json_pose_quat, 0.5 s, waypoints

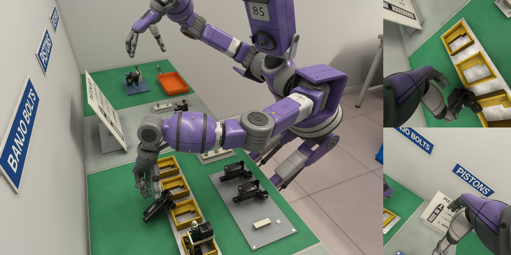R 586 -121 1182, 0 0 -100, 100 0 0, 96, tips 15 -12 123, 21 106 124, 4 106 125, -13 107 122. L 699 257 869, 10 63 -77, -31 75 58, 63, tips 15 -7 124, 24 -86 126, 6 -86 125, -10 -40 66. Base. Camera 728 776 1491, -25 -76 -59, -94 34 -4
{"right": {"position": [0.586, -0.121, 1.182], "rotation": [0.000, 0.707, 0.707, 0.000], "gripper": 0.096, "thumb": [0.015, -0.012, 0.123], "index": [0.021, 0.106, 0.124], "middle": [0.004, 0.106, 0.125], "ring": [-0.013, 0.107, 0.122]}, "left": {"position": [0.699, 0.257, 0.869], "rotation": [0.100, -0.134, 0.931, 0.324], "gripper": 0.063, "thumb": [0.015, -0.007, 0.124], "index": [0.024, -0.086, 0.126], "middle": [0.006, -0.086, 0.125], "ring": [-0.010, -0.040, 0.066]}, "base": [0.000, 0.000, 0.000]}

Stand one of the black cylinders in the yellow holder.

{"left": {"position": [0.702, 0.282, 0.837], "rotation": [0.099, -0.133, 0.930, 0.329], "thumb": [0.015, -0.008, 0.124]}}
